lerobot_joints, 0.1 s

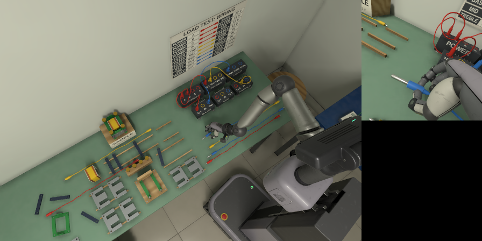R joints 107 23 32 118 6 46 -11, 463 0 40, 10 48 -87, 99 -16 2, 2, tips 14 27 90, 16 47 92, 5 37 54, -8 35 48. Torso joints 796. Base. Camera 224 442 1329, 28 -28 -92, -68 -73 1
{"j1.pos": 106.8, "j2.pos": 22.8, "j3.pos": 31.5, "j4.pos": 118.4, "j5.pos": 5.7, "j6.pos": 46.0, "j7.pos": -11.0, "grip.pos": 3, "thumb_x.pos": 14.5, "thumb_y.pos": 27.3, "thumb_z.pos": 90.4, "index_x.pos": 15.8, "index_y.pos": 46.5, "index_z.pos": 91.7, "middle_x.pos": 5.3, "middle_y.pos": 37.5, "middle_z.pos": 53.5, "ring_x.pos": -8.2, "ring_y.pos": 35.0, "ring_z.pos": 47.9, "t1.pos": 796.4, "forward.pos": 0.0, "left.pos": 0.0, "turn_left.pos": 0.0}

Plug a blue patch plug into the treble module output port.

{"j1.pos": 109.4, "j2.pos": 22.3, "j3.pos": 30.3, "j4.pos": 119.4, "j5.pos": 8.2, "j6.pos": 45.7, "j7.pos": -12.5, "grip.pos": 0, "thumb_x.pos": 15.0, "thumb_y.pos": 32.3, "thumb_z.pos": 88.4, "index_x.pos": 16.6, "index_y.pos": 41.8, "index_z.pos": 88.9, "middle_x.pos": 5.3, "middle_y.pos": 37.5, "middle_z.pos": 53.4, "ring_x.pos": -8.2, "ring_y.pos": 34.5, "ring_z.pos": 48.1, "t1.pos": 796.4, "forward.pos": 0.0, "left.pos": 0.0, "turn_left.pos": 0.0}
